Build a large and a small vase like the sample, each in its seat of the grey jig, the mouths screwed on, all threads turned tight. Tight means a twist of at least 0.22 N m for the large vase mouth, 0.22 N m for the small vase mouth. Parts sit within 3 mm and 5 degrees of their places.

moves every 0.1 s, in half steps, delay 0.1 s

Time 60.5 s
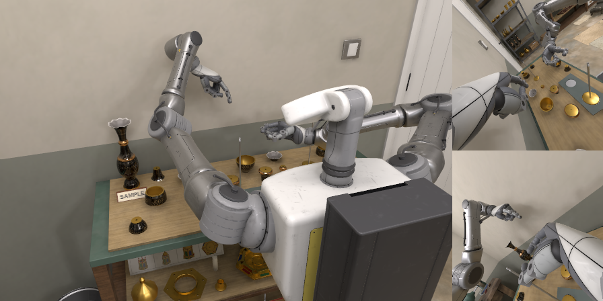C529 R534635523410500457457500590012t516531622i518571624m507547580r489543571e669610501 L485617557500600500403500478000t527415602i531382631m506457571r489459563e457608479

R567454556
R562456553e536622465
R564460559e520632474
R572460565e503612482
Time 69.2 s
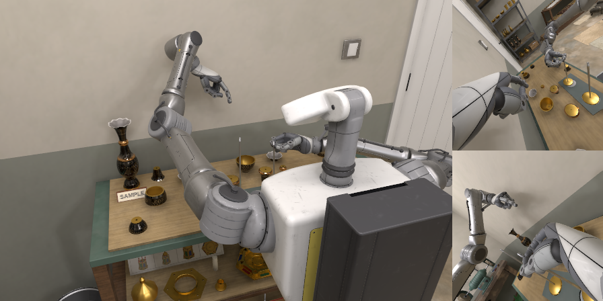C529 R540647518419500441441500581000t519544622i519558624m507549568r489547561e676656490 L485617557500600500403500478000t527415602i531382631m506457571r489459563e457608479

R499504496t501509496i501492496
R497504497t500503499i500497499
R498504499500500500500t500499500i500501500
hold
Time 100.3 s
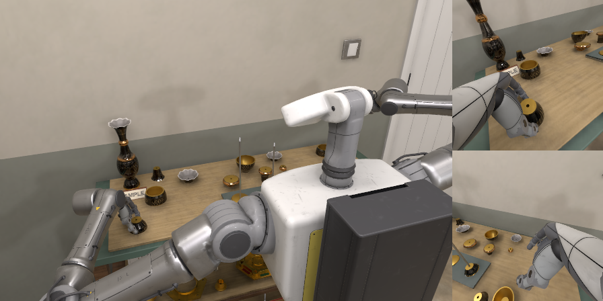C529 R602641537452587487473500596041t512511634i516590635m507547580r489543571e698595457 L419695477539592504510500401034t513486634i516419635m507453576r489456568e413662363

L519430507501502502500t501479497m500500497r500500497
L539422512500504500500t501479497i502520496m500500497r500499497
L557418519500504500500t501479497m500500497r500499497
L571422526500504500500t501479497m500500497r500499497
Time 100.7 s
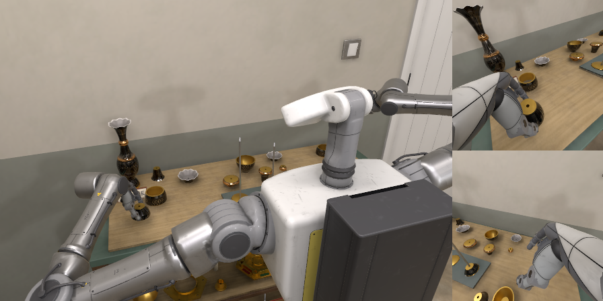C529 R602641537452587487473500596041t512511634i516590635m507547580r489543571e698595457 L425681479539592503509500400034t513486634i516419635m507453572r489456564e410656365

L578426528500506500500t501479497m500500497
L578428528t501479497m500499497r500499498
L578430528501504498500t501479497
L581432530501504498500t501479497m500499499r499498499
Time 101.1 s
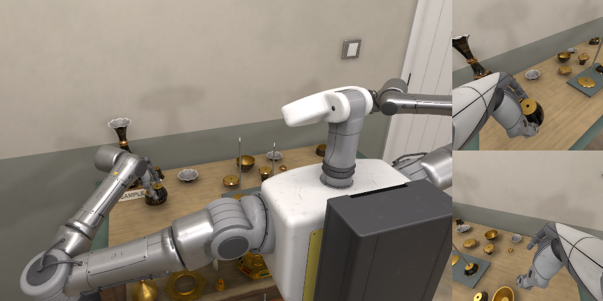C529 R602641537452587487473500596041t512511634i516590635m507547580r489543571e698595457 L444663486538592502505500400035t513486634i516419635m507452568r489455561e405646378

L581432530501506498500t501479497
L581432530t501479497
L581432530502504499500t501479497e498482592
L583432529502504499500t501479497
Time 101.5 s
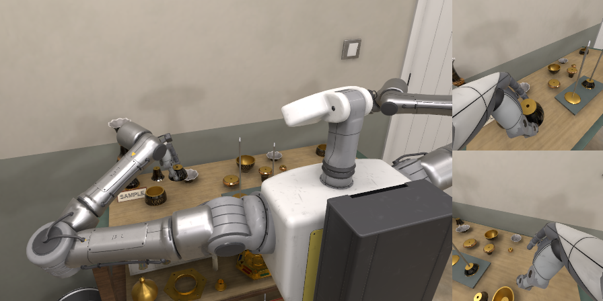C529 R602641537452587487473500596041t512511634i516590635m507547580r489543571e698595457 L459651492539592501502500400035t513486634i516419635m507452568r488453560e403641390

L583432529501504498500t501479497
L581432530499506498500t501479497
L581432530t500479497
L583434531502504499500t500479497
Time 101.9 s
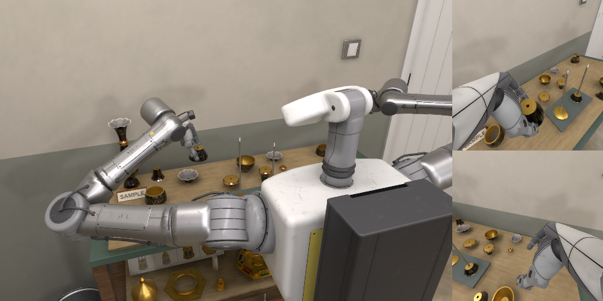C529 R603641537452587487473500596041t512511634i516590635m507547580r489543571e698595457 L476637499539592499499499400035t513486634i516419635m507452568r488453560e405636412

L585436530502504499500t500479497
L585440530502504499500t500479497
L587446530501504498500t500479497
L583462529501504498500t500479497
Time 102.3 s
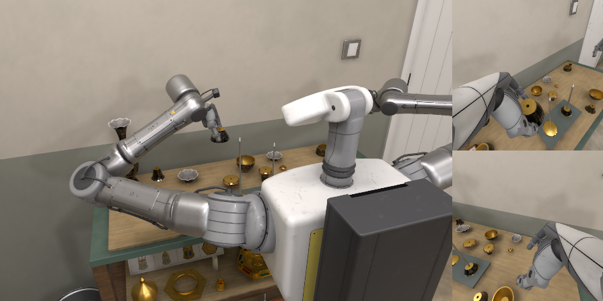C529 R603641537452587487473500596041t512511634i516590635m507547580r489543571e698595456 L495624506538592498496499400035t513486634i516419635m507452568r488453560e412628435

L573486525502504499500t500479497
L555508518502504499500t500479497
L527524507t500479497
L506524500t500479497
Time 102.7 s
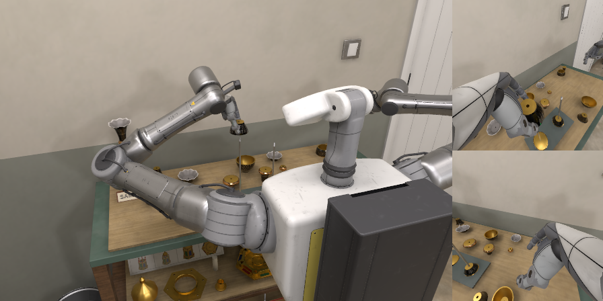C529 R603641537452587487473500596041t512511634i516590635m507547580r489543571e698595456 L510622511538592497493499400035t513486634i516419635m507452568r488453560e421624451

L499512496t500479497
L499502496t500479497
Lt500479497
Lt500479497
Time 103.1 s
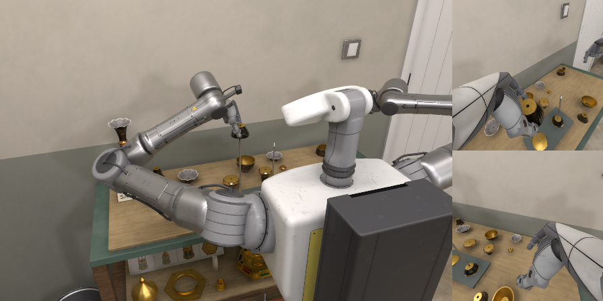C529 R603641537452587487473500596041t512511634i516590635m507547580r489543571e698595456 L510625511539592497493500400035t513486634i516419635m507452568r488453560e422627451

Lt500479497
Lt500479497
L497498497t500479497
L496498495t500479497
L497498497t500479497
Lt500479497
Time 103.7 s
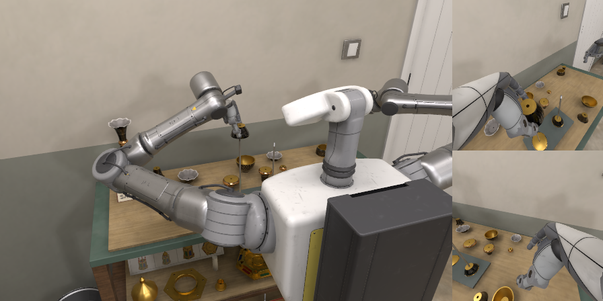C529 R603641537452587487473500596041t512511634i516590635m507547580r489543571e698595456 L510625511539592497493500400035t513486634i516419635m507452568r488453560e421627450

Lt500479497
L499500496t500479497
L499508498t500479497
L499516502t500479497
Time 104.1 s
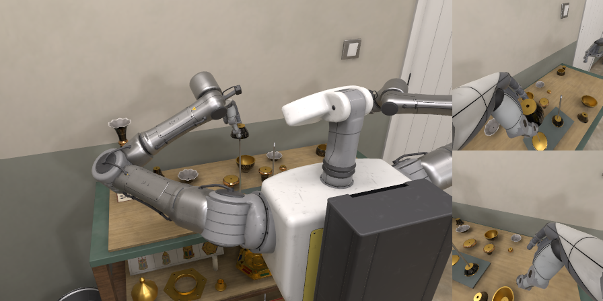C529 R603641537452587487473500596041t512511634i516590635m507547580r489543571e698595456 L510626511539592497493500400035t513486634i516419635m507452568r488453560e421627450

L499518502t500479497
L498514499t500479497
L499508496t500479497
Lt500479497
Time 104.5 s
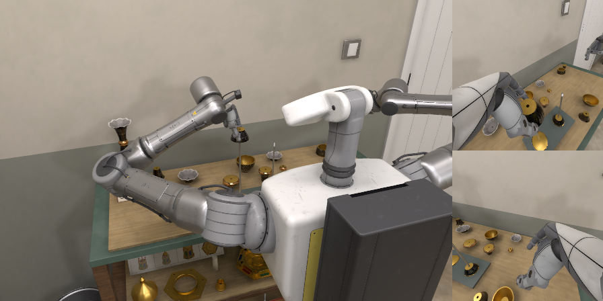C529 R603641537452587487473500596041t512511634i516590635m507547580r489543571e698595456 L510629512539592497493500400035t513486634i516419635m507452568r488453560e421630450

Lt500479497
Lt500479497
L499502498t500479497
L499524498t500479497
L497554497t500479497
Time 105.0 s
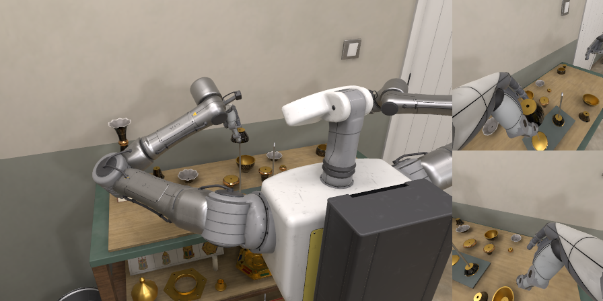C529 R603641537452587487473500596041t512511634i516590635m507547580r489543571e698595456 L510630512539592497493500400035t513486634i516419635m507452568r488453560e421632449

L497580497t500479497e500566484
L498594499t499479497
L499602498t499479497
L499604496t499479497
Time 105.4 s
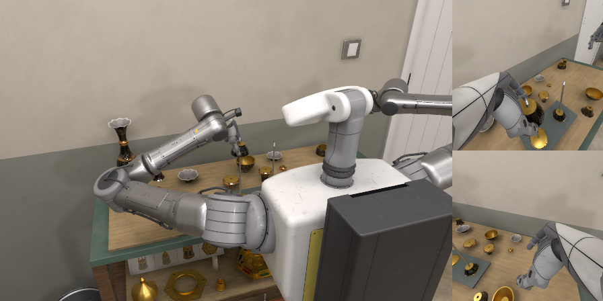C529 R603641537452587487473500596041t512511634i516590635m507547580r489543571e698595456 L510646512539592497493500400035t513486634i516419635m507452568r488453560e421642446

L499606496t499479497
L499604496t499479497
L499604498t499479497
L499600498t499479497
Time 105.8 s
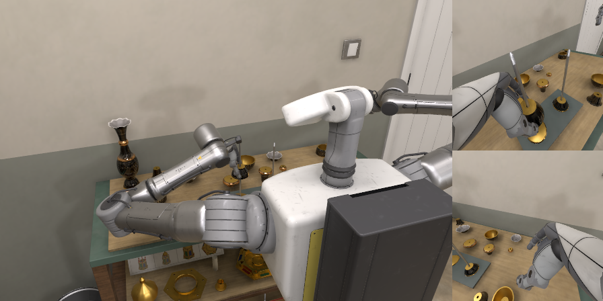C529 R603641537452587487473500596041t512511634i516590635m507547580r489543571e698595456 L510669512539592497493500400035t513486634i516419635m507452568r488453560e421658439

L499588496t499479497
L499570496t499479497
L499550498t499479497
L499530498t499484498i502515497
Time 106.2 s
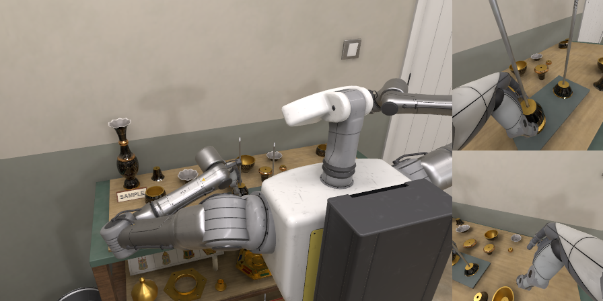C529 R603641537452587487473500596041t512511634i516590635m507547580r489543571e698595456 L510688512539592497493500400035t513486634i516419635m507452568r488453560e424671432

L499514498t500495500i501505500
L498504499t500501500i500499500
hold
Lt500501500i500499500
